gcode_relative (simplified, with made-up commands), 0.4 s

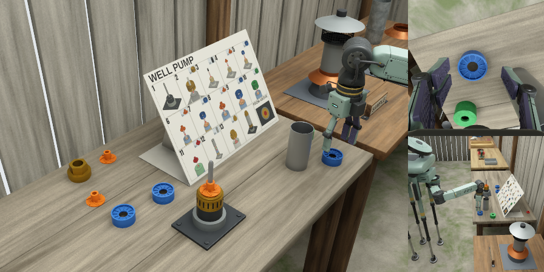R 694 -149 75, -1 1 -100, 12 99 1, 73. Base. Camera 184 761 740, 63 -54 -56, -65 -76 2

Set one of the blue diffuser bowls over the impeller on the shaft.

G91 G1 X6.1 Y-7.1 Z-9.7 A-0.2 B0.1 C0.1 S73.3
